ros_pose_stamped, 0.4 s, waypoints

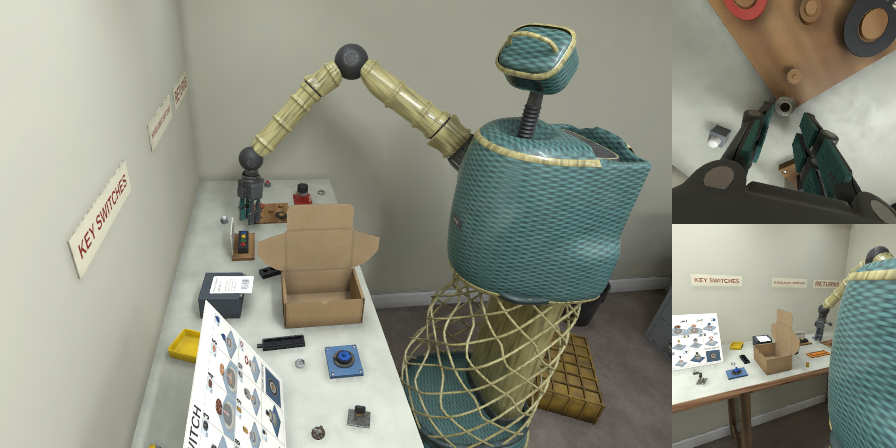R 825 -404 38, 7 5 -100, -64 76 -1, 37. Base. Camera 806 1048 850, -18 -85 -50, -98 18 5
pose: {position: {x: 0.8253, y: -0.4037, z: 0.0383}, orientation: {x: -0.343, y: 0.938, z: 0.011, w: 0.040}}
gripper: {position: 0.0365}
base: {forward: 0.0000, left: 0.0000, turn_left: 0.000}

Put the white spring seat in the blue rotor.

pose: {position: {x: 0.8259, y: -0.4011, z: 0.0383}, orientation: {x: -0.382, y: 0.924, z: 0.001, w: 0.002}}
base: {forward: -0.0004, left: 0.0000, turn_left: 0.000}
